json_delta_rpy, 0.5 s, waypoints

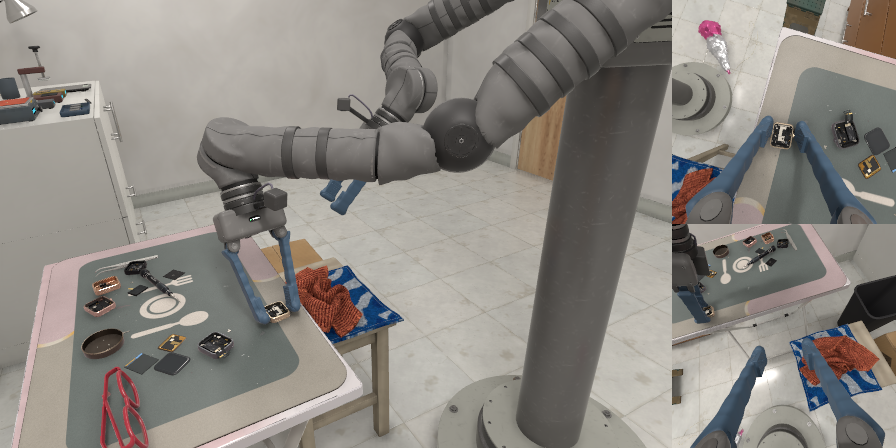R 503 41 793, 60 25 -76, 38 -93 0, 56. L 576 301 722, -26 35 -90, 80 60 0, 34. Camera 417 857 1128, 10 -90 -43, -100 -8 -6

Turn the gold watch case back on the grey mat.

{"right": {"position": {"x": 0.9, "y": -0.5, "z": -0.2}, "rotation": {"roll": -0.1, "pitch": -0.4, "yaw": 0.2}}, "left": {"position": {"x": -0.2, "y": 2.0, "z": 8.0}, "rotation": {"roll": 0.0, "pitch": 0.0, "yaw": -0.5}, "grip": 0.23}}
